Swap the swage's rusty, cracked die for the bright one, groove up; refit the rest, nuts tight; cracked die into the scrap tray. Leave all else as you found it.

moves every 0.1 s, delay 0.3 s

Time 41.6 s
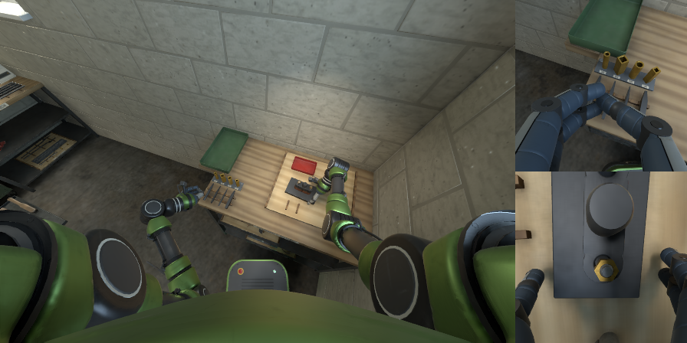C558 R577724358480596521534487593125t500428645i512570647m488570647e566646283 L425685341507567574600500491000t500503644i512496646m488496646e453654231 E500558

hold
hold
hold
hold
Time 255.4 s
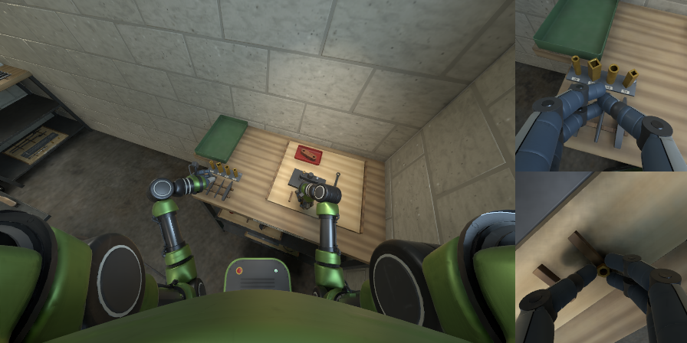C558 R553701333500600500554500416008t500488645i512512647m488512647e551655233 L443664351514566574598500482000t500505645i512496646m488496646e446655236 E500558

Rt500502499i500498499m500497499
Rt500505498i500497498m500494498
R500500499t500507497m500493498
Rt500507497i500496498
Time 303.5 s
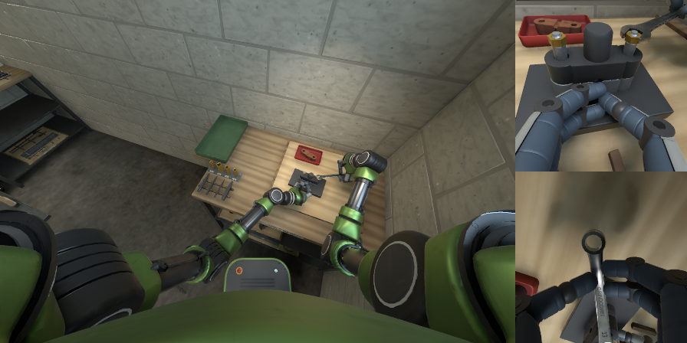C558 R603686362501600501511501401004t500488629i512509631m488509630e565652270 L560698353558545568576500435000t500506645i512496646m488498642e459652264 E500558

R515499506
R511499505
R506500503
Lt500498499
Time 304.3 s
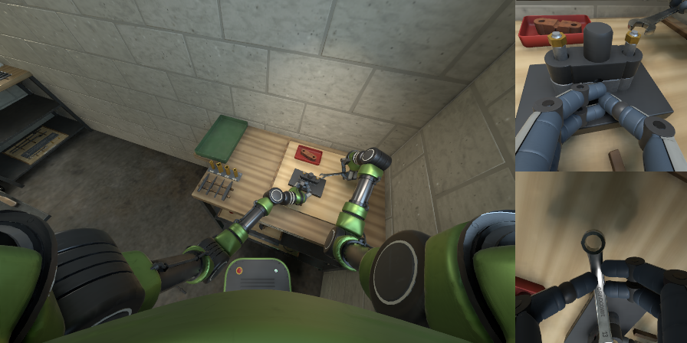C558 R608686365501600501513501401004t500488629i512509631m488509630e568650273 L560698354558545568576500435000t500506645i512496646m488498642e459652265 E500558

R477474519500482500500
R466474528500473500500
R457481536500466500500
R453487539500462500500
R451493541500461500500
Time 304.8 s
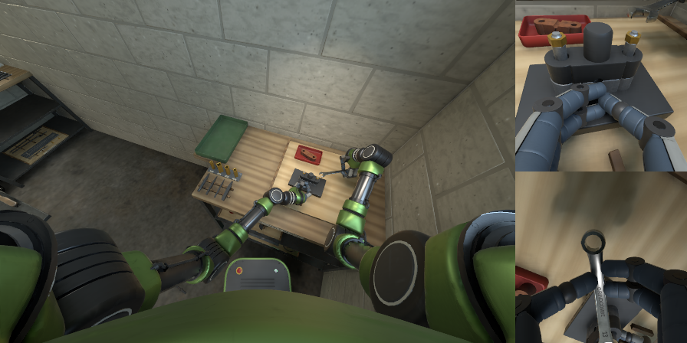C558 R605682367502600501520501402004t500488629i512509631m488509630e568650276 L560698354558545568576500435000t500506645i512496646m488498642e459652265 E500558

R451497541500460501500
R451500541500461501500
R452504540500461501500
R452510540500462501500
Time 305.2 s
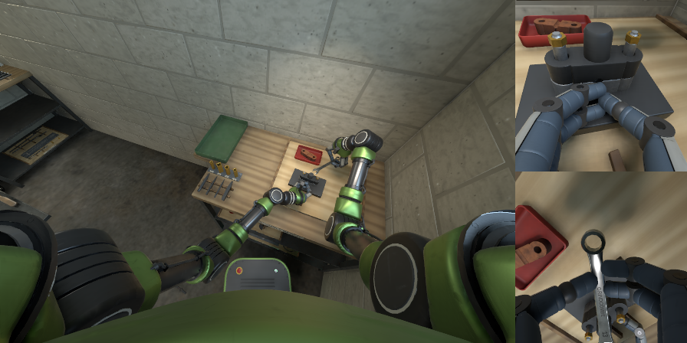C558 R591677378502600501555500416004t500488629i512509631m488509630e569645286 L560698353558545568576500435000t500506645i512496646m488498642e459652265 E500558

R455517537500463501500
R464523529501471501500
R476525519501480501500
R487519510
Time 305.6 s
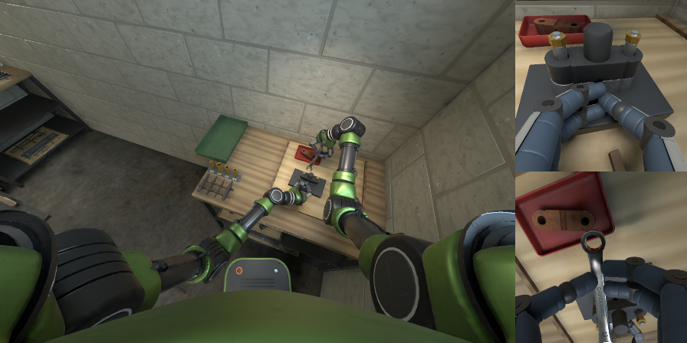C558 R576678391501600501585500447004t500488629i512509631m488509630e568638299 L560698353558545568576500435000t500506645i512496646m488498642e459652264 E500558

hold
R499504501500499500500
hold
hold
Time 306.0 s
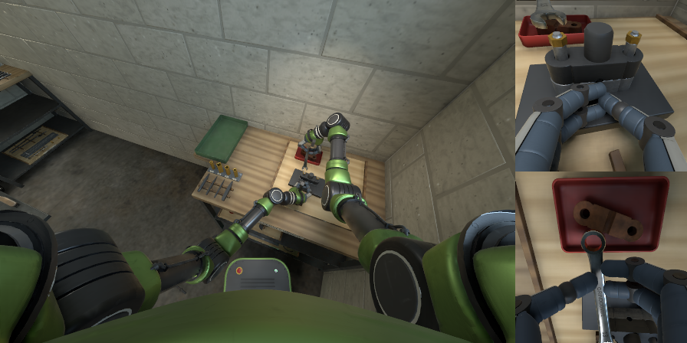C558 R567685399500600502596501471004t500488629i512509631m488509630e566631308 L561698353558545568576500435000t500506645i512496646m488498642e459652264 E500558

hold
R500499497
R500499494500501500500
R500500491
R500500490
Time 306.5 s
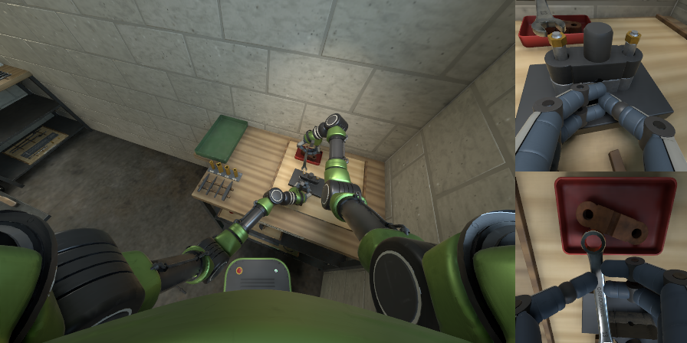C558 R566686399500600502596501472004t500488629i512509631m488509630e566631309 L560698353558545568576500435000t500506645i512496646m488498642e459652264 E500558

R500500489
R500500489
R500500491
hold
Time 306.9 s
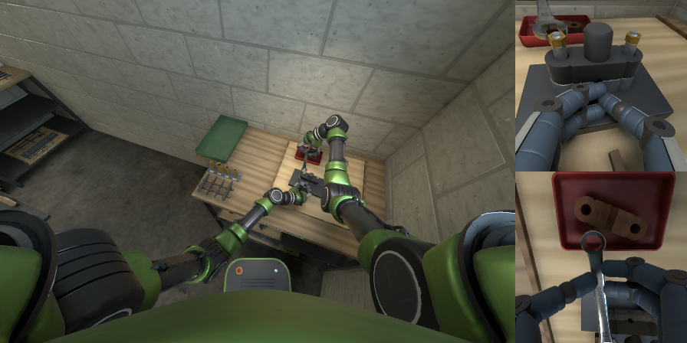C558 R566686397500600502596501471004t500488629i512509631m488509630e566633306 L560698353558545568576500435000t500506645i512496646m488498642e459652264 E500558

hold
hold
hold
R505500498500504500500
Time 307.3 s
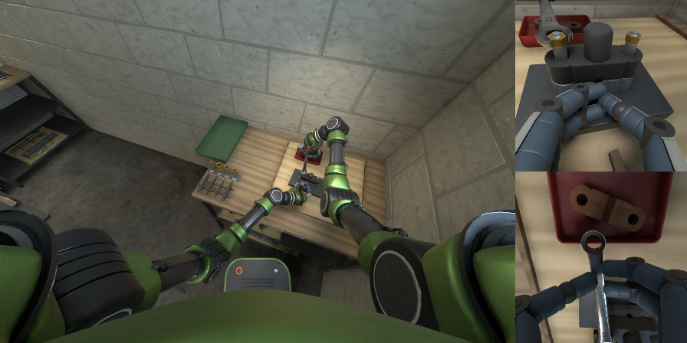C558 R566686394500600502596501471004t500488629i512509631m488509630e565635304 L560698353558545568576500435000t500506645i512496646m488498642e459652264 E500558

R510500497500509500500
R514500495500513500500
R516500493500514500500 Lt500499499
R516500493500515500500
R516500492500515500500
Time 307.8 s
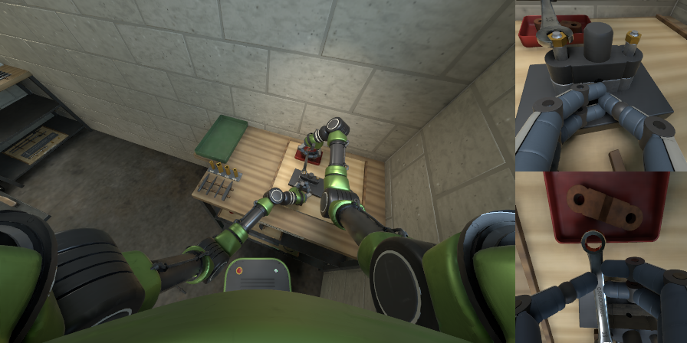C558 R567686394500600502595501468004t500488629i512509631m488509630e565636303 L560698353558545568576500435000t500506645i512496646m488498642e459652264 E500558

R516500491500515500500
R516500490500515500500
R516500489500515500500
R515500489500514500500
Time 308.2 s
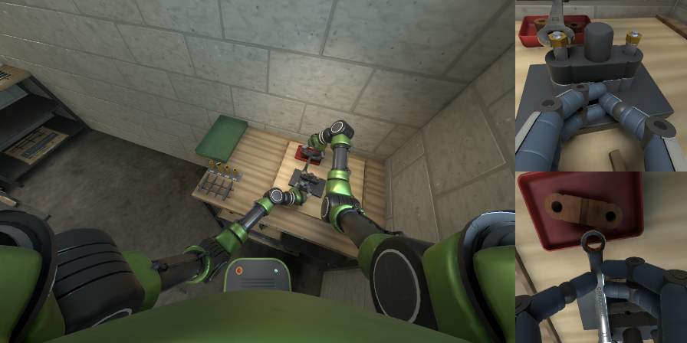C558 R571686392500600502588501453004t500488629i512508631m488509630e566638299 L561698353558545568576500435000t500506644i512496646m488499642e459652264 E500558

R511500491500510500500 Lm500495504
hold
hold
hold
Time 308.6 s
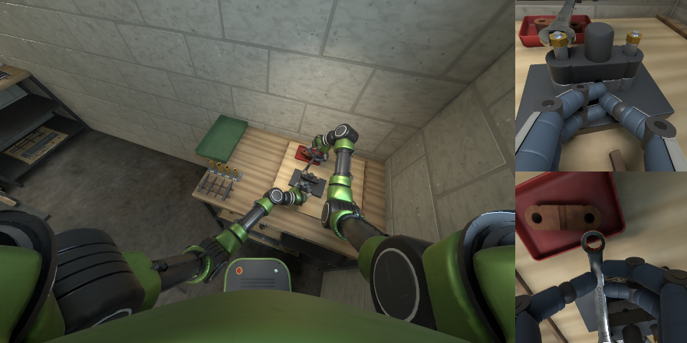C558 R576686389500600502580501440004t500488629i512508631m488509630e567641294 L561698353558545568576500435000t500506644i512497646m488499642e459652264 E500558

hold
R507500494499505500500
R510500491499509500500 Lm500494504
R510500490
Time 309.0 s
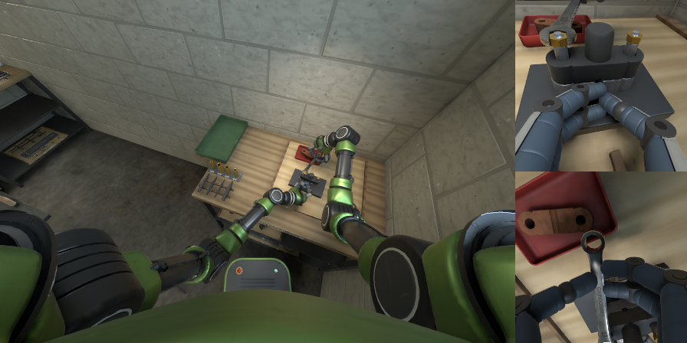C558 R577686388500600503576502436004t500488629i512508631m488508630e567642293 L561698353558545568576500435000t500507644i512497646m488499642e459652264 E500558

hold
hold
hold
R503501497500500499500
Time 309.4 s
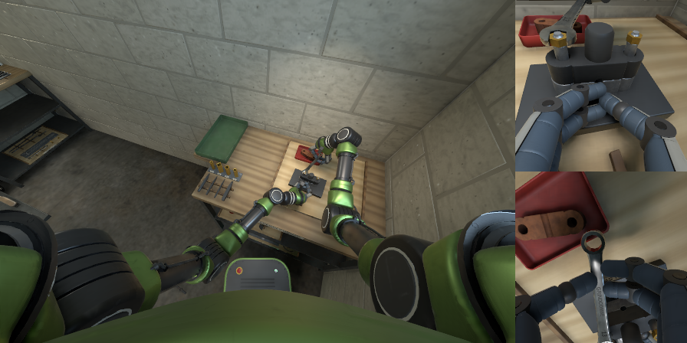C558 R579686386500600502571501430004t500488629i512508631m488508630e567643291 L561698353558545568576500435000t500507644i512497646m488499642e459652264 E500558

hold
hold
hold
R502500499499499500500i500488492m500488491
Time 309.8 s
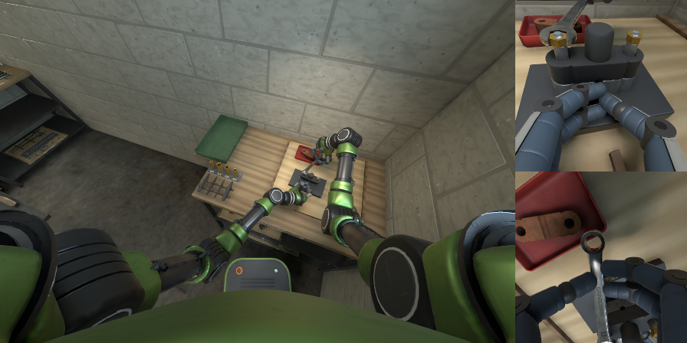C558 R579686386501600502570501429004t500488629i512508631m488508630e567643290 L561698353558545568576500435000t500506644i512497646m488499642e459652264 E500558

R501501499
R501500500499498500500 Lt500499500
R500500501
R500500501500497500500
R499500502
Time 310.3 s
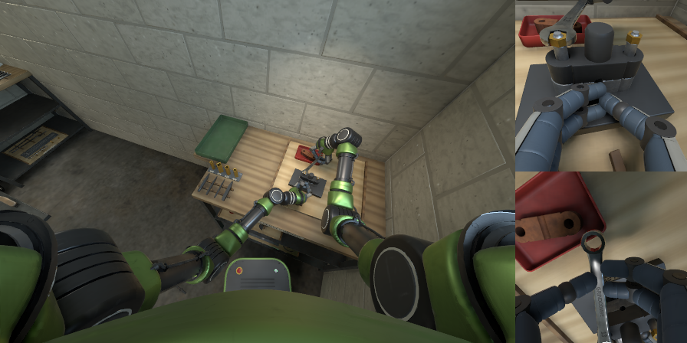C558 R579686386501600502570501429004t500488629i512508631m488508630e567643291 L561698353558545568576500435000t500506644i512497646m488499642e459652264 E500558

R499500502500497500500
R499500503
R502500507
R505500511
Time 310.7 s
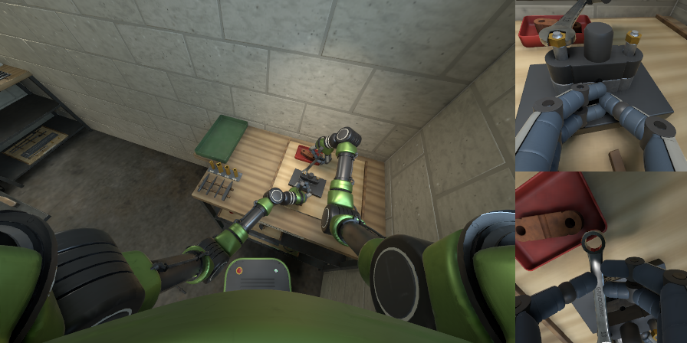C558 R578686387501600502571501430004t500488629i512508631m488508630e567643291 L561698353558545568576500435000t500507645i512497646m488498642e459652264 E500558

R507500514
R508500514
R506499511
Lt500498499
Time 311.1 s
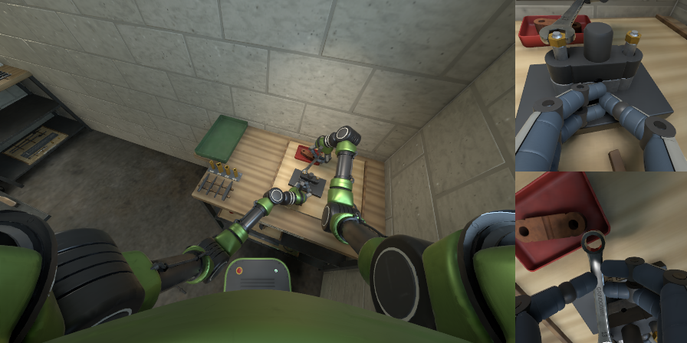C558 R579686389501600502572501431004t500488629i512508631m488508630e567641295 L560698353558545568576500435000t500507645i512497646m488498642e459652264 E500558

hold
R500500500
hold
hold
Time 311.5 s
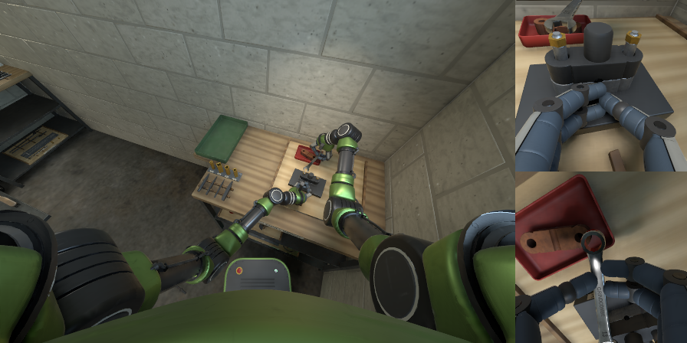C558 R580686392501600502573501431004t500488629i512508631m488509630e568639297 L560698353558545568576500435000t500506645i512497646m488498642e459652264 E500558

R504489499500499500500 L495501493
R511479498500498500500 L493487491
R525469497501495500500 L492467490
R539468494501492500500 L493446493m500497502
R552472491501489499500 L495432495m500500501
R560481489501488499500 L497431496m500501500
